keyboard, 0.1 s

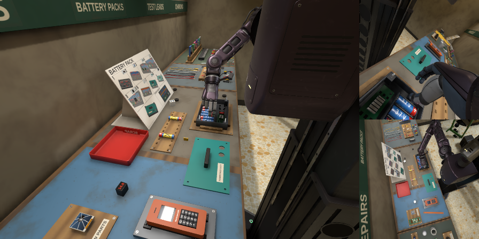R 137 382 650, 1 100 -1, -21 -1 -98, 33, tips 13 18 105, 20 64 106, 5 64 105, -9 34 56, -18 33 50. Base. Camera 1266, -1 54 84, 100 1 0

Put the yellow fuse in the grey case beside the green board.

> a11 s8 x6 thumb 0 -5 0 index 0 7 0 middle 0 7 0
